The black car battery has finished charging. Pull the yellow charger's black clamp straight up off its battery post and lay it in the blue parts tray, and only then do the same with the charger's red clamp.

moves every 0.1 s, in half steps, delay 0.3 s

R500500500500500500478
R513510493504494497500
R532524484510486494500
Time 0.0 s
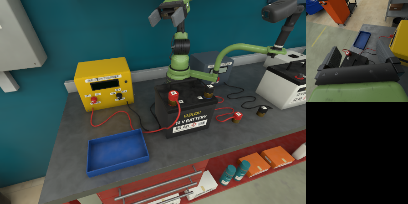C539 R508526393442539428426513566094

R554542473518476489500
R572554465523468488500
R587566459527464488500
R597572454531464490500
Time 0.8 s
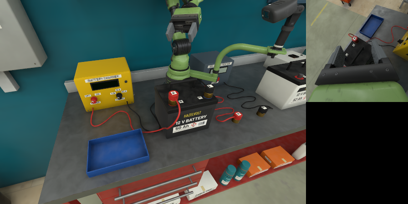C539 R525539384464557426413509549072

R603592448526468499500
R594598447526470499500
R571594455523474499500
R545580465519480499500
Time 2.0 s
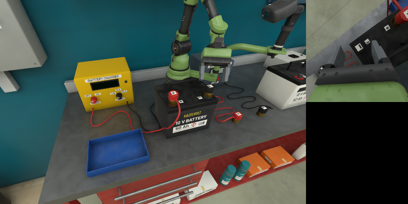C539 R555571367489579440401500517072

R489550487
R491560483
R494554485
R497540489
R499524493
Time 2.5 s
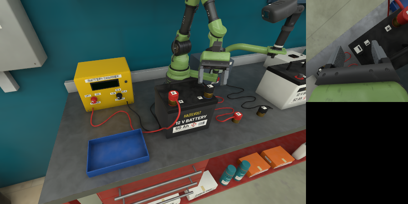C539 R554575366489579440401500517072

hold
hold
R500500500500500500460
R500500500500500500460
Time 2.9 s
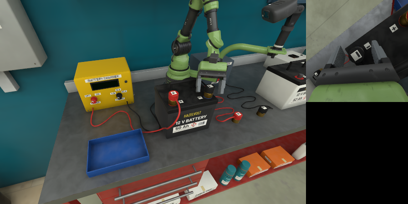C539 R553583363489579440401500517072

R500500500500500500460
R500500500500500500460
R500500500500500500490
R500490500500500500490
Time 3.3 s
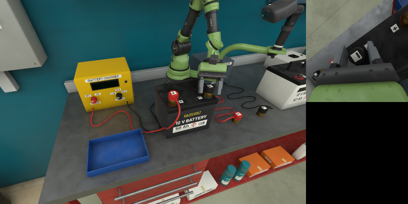C539 R553583363489579440401500517042

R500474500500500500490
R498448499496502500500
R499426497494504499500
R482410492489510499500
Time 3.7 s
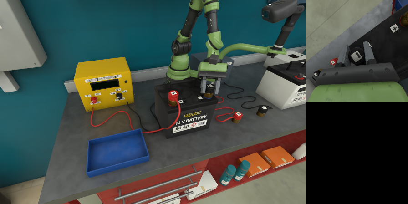C539 R553582363489579440401500517035

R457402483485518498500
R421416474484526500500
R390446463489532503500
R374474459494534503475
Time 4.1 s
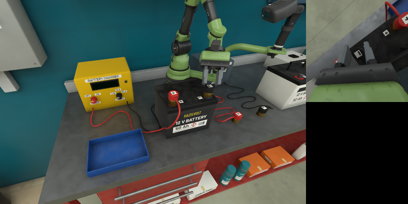C539 R553572363488578438402501519036

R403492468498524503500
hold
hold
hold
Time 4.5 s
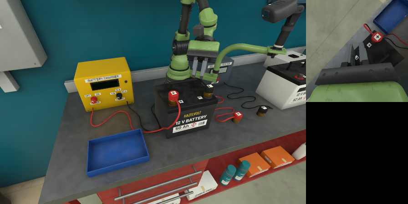C539 R534561357476573436407503537004

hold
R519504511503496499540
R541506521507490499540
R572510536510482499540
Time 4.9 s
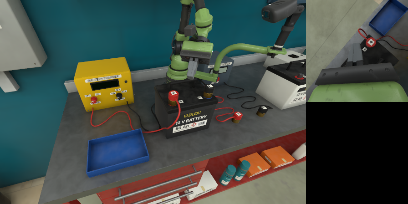C539 R530561356474573436408502540000

R591516546513476498540
R601526552511472497524
R596534549508472498500
R572542536507476499500
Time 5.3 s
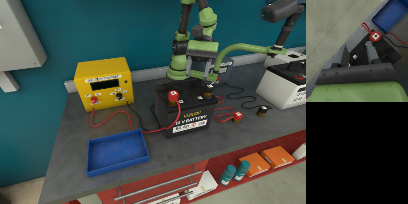C539 R538562359478575438406501534058

R543544522507482499500
R517534510
hold
hold
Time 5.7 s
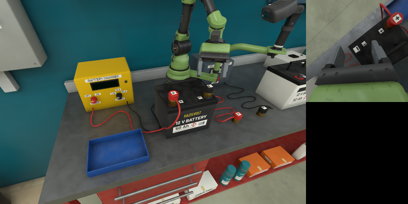C539 R553567367488578439402500520072

hold
hold
R498520492
R496540486
R495558481
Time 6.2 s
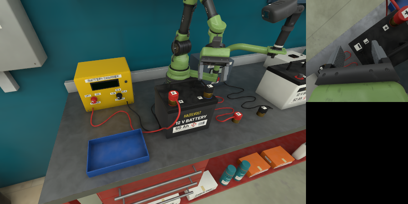C539 R554571368490579440401500517072

R496560482
R499550486
R500534491
R500518496
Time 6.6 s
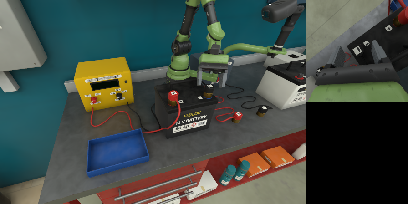C539 R553577365490579440401500517072

hold
hold
R500500500500500500460
R500500500500500500460
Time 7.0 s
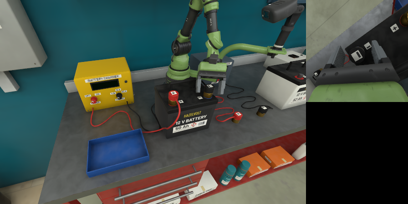C539 R553583364490579440401500517072

R500500500500500500460
R500500500500500500460
R500498500500500500490
R500498500500500500490
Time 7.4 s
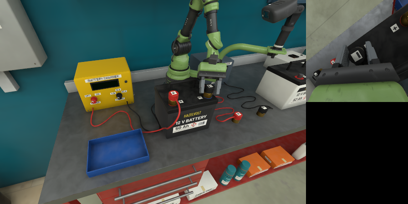C539 R553583364490579440401500517035

R500496500500500500490
R500484500
R499466497
R499440497496502500500
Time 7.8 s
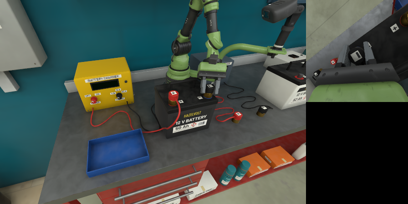C539 R553583364490579440401500517035

R494420494491506500500
R472406489487514499500
R443404479485522498500
R407426469487530499500
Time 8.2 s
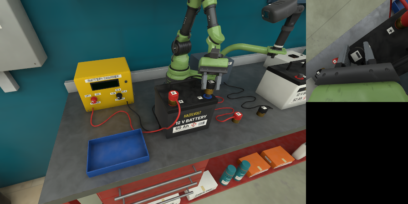C539 R553576363490579439402500517035

R384456462492532502500
R368482458495534504500
R362496455500534504500
R360502456500534504500
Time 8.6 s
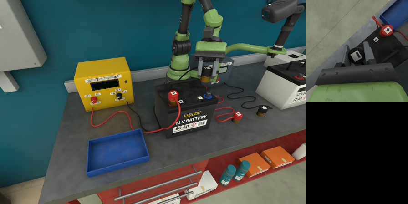C539 R545563360484574435404503527035

R360506456502534505500
R360512456500534504500
R361522457503534504500
R366534457503532502500
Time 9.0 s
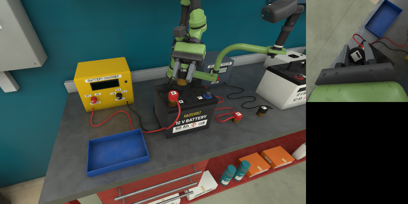C539 R520561352469573439412502548035

R369546459504530500500
R376560460503530499500
R379570462503530499500
R384578465503530499500
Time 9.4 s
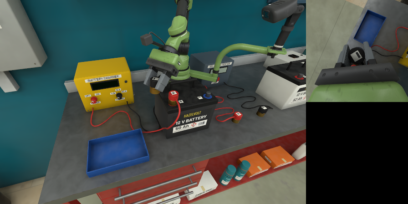C539 R497565345457573447423500564035

R386582466503530499500
R388584467502528501500
R389584465501528503500
R391588466498528503500
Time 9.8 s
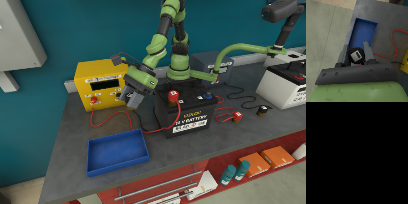C539 R476576338449575457435500576035

R397594467497528505500
R413608474496528503500
R435616482498526503500
R460610489499522502500
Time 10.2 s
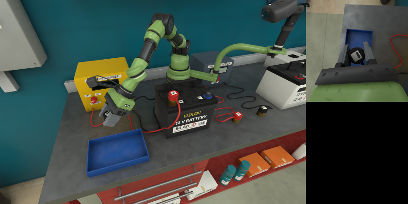C539 R458590333442574466449499586035

R480590495500516500500
R494556499500510500500
R500528500
hold
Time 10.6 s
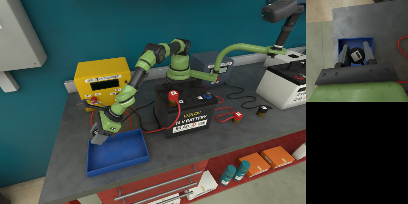C539 R447608329437573474462500592035

hold
hold
R502524501
R504546500
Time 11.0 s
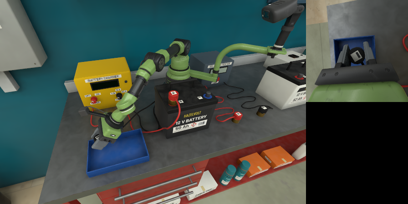C539 R447613329436573476465500594035

R504558500
R503554499
R500540500
R500526500
R500512500
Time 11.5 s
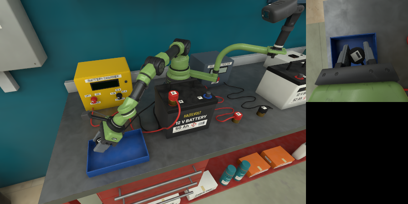C539 R447618329436573476465500594035

hold
hold
hold
R500500500500500500517
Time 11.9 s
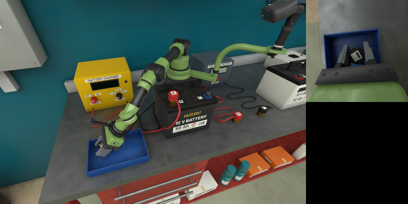C539 R447625329436573476465500594035

hold
hold
hold
R500486500
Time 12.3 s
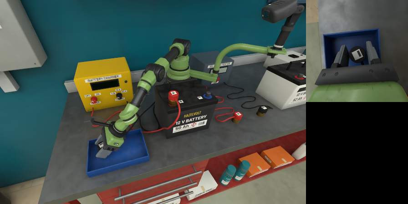C539 R447625329436573476465500594052

R500462500
R501428498500496500520
R504398500500488500500
R516378504501480498500
R536372513502476497500
